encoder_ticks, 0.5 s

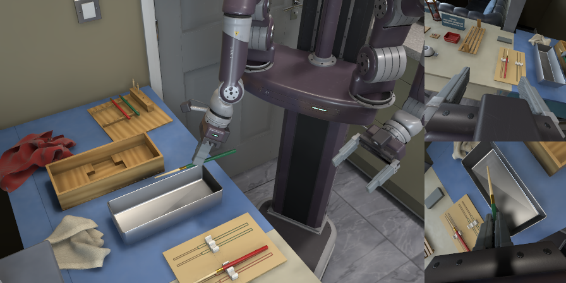R joints -14 35 -1 131 -104 19 -8, 450 -162 192, 38 -23 -89, -79 -58 -19, 8. L joints 42 1 45 130 -70 -61 5, 383 231 276, 79 -39 -47, -44 -90 2, 94. Torso joints 801. Base. Camera 1156 295 971, -66 -38 -65, -50 86 0
1885,2448,2041,3535,864,2264,1957,8,2524,2062,2555,3529,1248,1358,2109,94,801,0,0,2048

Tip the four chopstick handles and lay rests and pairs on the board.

1701,2692,2052,3284,845,2472,1879,0,2525,2063,2555,3529,1246,1357,2109,94,801,0,0,2048
